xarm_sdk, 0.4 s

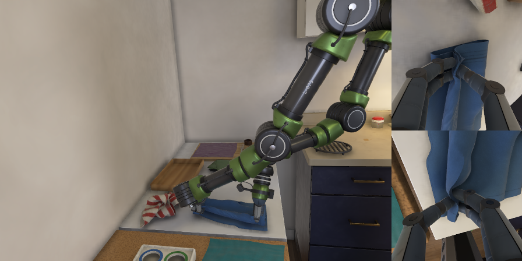R 339 238 36, 18 -8 -98, 42 -89 15, 0, tips 0 -11 144, 12 2 146, -12 3 145. L 569 301 28, 32 -42 -85, 25 -83 50, 0, tips 0 7 146, 12 -10 147, -12 -9 146. Base. Camera -167 997 644, 70 -66 -27, -71 -70 -9
right.set_servo_cartesian([339.1, 237.7, 35.6, 171.1, -7.3, 26.6])
right.set_gripper_position(0)
right.move_thumb(0.0, -11.0, 143.8)
right.move_index(11.5, 1.5, 146.4)
right.move_middle(-11.5, 2.7, 145.5)
left.set_servo_cartesian([569.0, 301.3, 28.4, 149.4, -9.5, 22.1])
left.set_gripper_position(0)
left.move_thumb(0.0, 7.0, 145.9)
left.move_index(11.5, -9.8, 146.7)
left.move_middle(-11.5, -9.0, 145.9)
base.move(0.0, 0.0, 0.0)

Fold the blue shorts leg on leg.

right.set_servo_cartesian([345.5, 226.6, 63.5, 172.2, -7.1, 26.5])
right.move_thumb(0.0, 15.8, 127.9)
right.move_index(11.5, -22.3, 132.3)
right.move_middle(-11.5, -18.6, 133.1)
left.set_servo_cartesian([572.7, 296.0, 40.5, 153.5, -8.2, 21.9])
left.move_thumb(0.0, -24.9, 124.6)
left.move_index(11.5, 15.0, 133.8)
left.move_middle(-11.5, 13.8, 134.4)
base.move(-0.2, 0.0, 0.0)
